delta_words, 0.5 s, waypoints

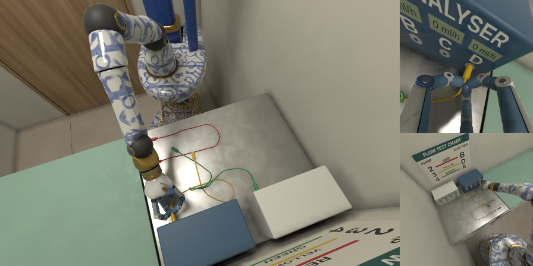R -125 687 32, 29 65 -70, -94 6 -33, 1, tips 0 -14 133, 8 6 132, -1 1 132. Base. Camera 731, -4 90 43, 100 4 0

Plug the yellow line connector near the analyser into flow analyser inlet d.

R near 1 tipaway 0 close 1t500514491i485491487m515491485
